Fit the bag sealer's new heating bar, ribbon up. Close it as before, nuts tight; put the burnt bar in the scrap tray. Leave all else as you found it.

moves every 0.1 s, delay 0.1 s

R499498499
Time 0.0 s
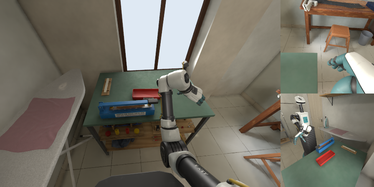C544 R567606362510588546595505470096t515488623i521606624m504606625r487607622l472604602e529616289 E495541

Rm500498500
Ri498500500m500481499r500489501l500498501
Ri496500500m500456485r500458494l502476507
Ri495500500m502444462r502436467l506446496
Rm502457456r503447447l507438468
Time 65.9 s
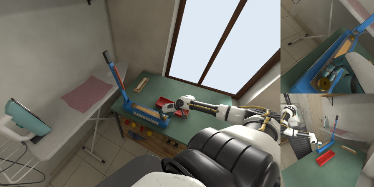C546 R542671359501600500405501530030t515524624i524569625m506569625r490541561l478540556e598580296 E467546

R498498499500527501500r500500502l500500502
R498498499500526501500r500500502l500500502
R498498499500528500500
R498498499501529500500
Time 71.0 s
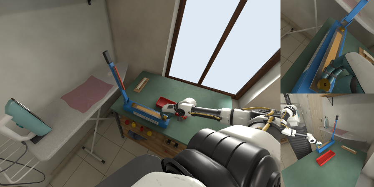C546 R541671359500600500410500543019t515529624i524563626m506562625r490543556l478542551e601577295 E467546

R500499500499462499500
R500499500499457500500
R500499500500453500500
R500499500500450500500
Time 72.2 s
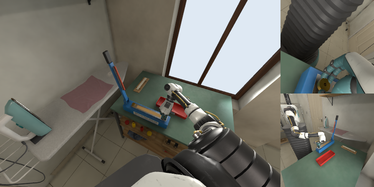C546 R541671358499600500441499419019t515529624i524564626m506562625r490543556l478542551e570608305 E467546

R500499500500502499500t499510497i499494498m500494498
R500499500500505499500t500502500i500498500m500498500
R500499500500513499500t500498500i500502500m500501500
R500499500500523499500t500496500i500504500m500503500
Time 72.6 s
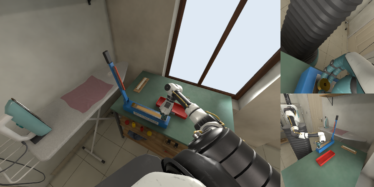C546 R541671358499600500439499421020t515528624i524564626m506563626r490543556l478542551e571607305 E467546

R500499500500536499500t500495500i500506500m500507500r500500501l500500501
R500499499500546499500t500495500i500505500m500507499r500498504l500499504
R500498499500551499500t500499500m500505499r500499503l500499503
R499498498500551500500i500500499m500501499r500498507l501498505
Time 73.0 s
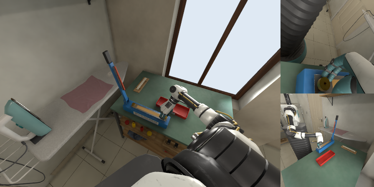C546 R541671359500600500412500452031t515523624i524570626m506569626r490542557l478541552e583600300 E467546

R499498499500548500500r500500504l500500503
R499499499500544500500m500499500r500500504l500500503
R499499500500539500500r500500502l500500502
R498499499501534501500r500500502
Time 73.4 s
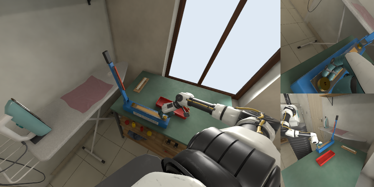C546 R541671359501600499401501512031t515524624i524570625m506570625r490541563l478540557e597583297 E467546

R498499499501529501500
R498499499501527500500r500500502l501500501
R498498499500526500500r500499501
R498498499500528500500r500499501
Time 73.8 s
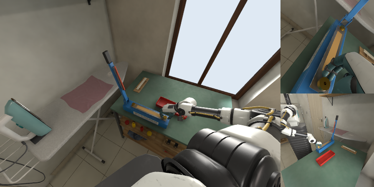C546 R542671359500600500414500550030t515524624i524570625m506570625r490541565l478540558e601578293 E467546

R498498500501530500500l500499501
R499499500501532500500
R499498500501539500500
R499498500500547500500
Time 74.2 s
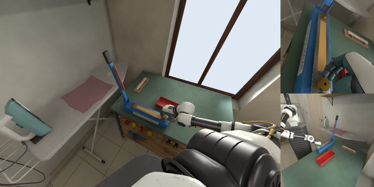C546 R541671358500600500439500579030t515524624i524570625m506570625r490540566l479539559e600587283 E467546

R498499501500554500500
R498499501500558500500
R498499501500559499500
R498499500500559499500
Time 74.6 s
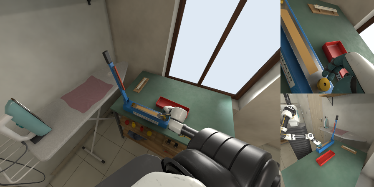C546 R541671359499600500501500600030t515524624i524570625m506570625r490540566l478539560e588608270 E467546

R498499500500559499500
R499499500500559499500
R499499501499554499500
R499499501499547499500
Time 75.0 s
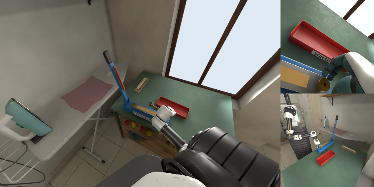C546 R542671359499600501571500571030t515524624i524570625m506570625r490540566l478539560e562626269 E467546

R499499500499531499500
hold
hold
R499498500500500500500
